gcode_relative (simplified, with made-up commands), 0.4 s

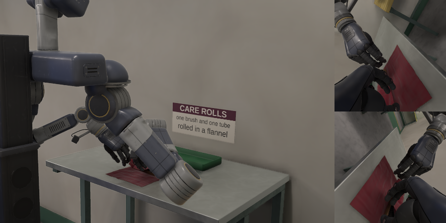R 395 -80 55, 49 0 -87, 3 100 2, 26, tips 15 26 124, 24 67 125, 6 67 125, -10 40 66, -21 39 59. L 395 61 54, 49 -1 -87, -2 100 -2, 26, tips 15 -27 124, 24 -68 125, 6 -68 126, -10 -40 66, -21 -39 60. Base. Camera -655 -1017 521, 77 62 -17, 63 -78 2

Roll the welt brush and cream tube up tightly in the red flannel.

T1 G91 G1 X-25.0 Y-0.3 Z0.6 A-0.2 B15.8 C0.0 S26.1
T2 G91 G1 X-24.9 Y0.9 Z0.3 A0.1 B15.9 C-0.1 S26.7
